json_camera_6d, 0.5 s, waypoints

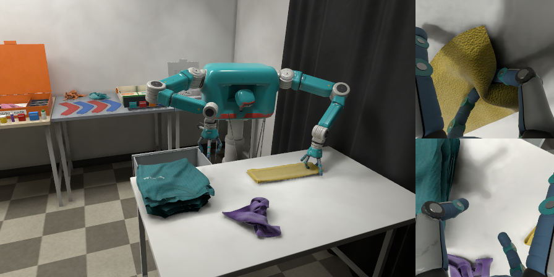R 9 62 1554, -2 92 39, 100 4 -5, 60, tips 0 -37 123, 96 0 109, 0 37 123, -96 0 108. L 583 165 1731, -12 93 36, 94 -1 34, 21, tips 0 19 120, 88 0 115, 0 -15 119, -88 0 115. Base. Camera 1615, 3 -92 -39
{"right": {"position": [0.009, 0.062, 1.554], "rotation": [0.062, -0.385, 0.921, 0.998, 0.044, -0.049], "gripper": 0.060, "thumb": [0.000, -0.037, 0.123], "index": [0.096, 0.000, 0.109], "middle": [0.000, 0.037, 0.123], "ring": [-0.096, 0.000, 0.108]}, "left": {"position": [0.583, 0.165, 1.731], "rotation": [-0.319, -0.379, 0.869, 0.940, -0.012, 0.340], "gripper": 0.021, "thumb": [0.000, 0.019, 0.120], "index": [0.088, 0.000, 0.115], "middle": [0.000, -0.015, 0.119], "ring": [-0.088, 0.000, 0.115]}, "base": [0.000, 0.000, 0.000]}

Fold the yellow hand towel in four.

{"right": {"position": [0.009, 0.062, 1.554], "rotation": [0.062, -0.385, 0.921, 0.998, 0.044, -0.049], "gripper": 0.060, "thumb": [0.000, -0.037, 0.123], "index": [0.097, 0.000, 0.108], "middle": [0.000, 0.037, 0.123], "ring": [-0.097, 0.000, 0.108]}, "left": {"position": [0.583, 0.165, 1.732], "rotation": [-0.319, -0.379, 0.869, 0.940, -0.012, 0.340], "gripper": 0.055, "thumb": [0.000, 0.034, 0.124], "index": [0.096, 0.000, 0.109], "middle": [0.000, -0.036, 0.124], "ring": [-0.096, 0.000, 0.108]}, "base": [0.000, 0.000, 0.000]}
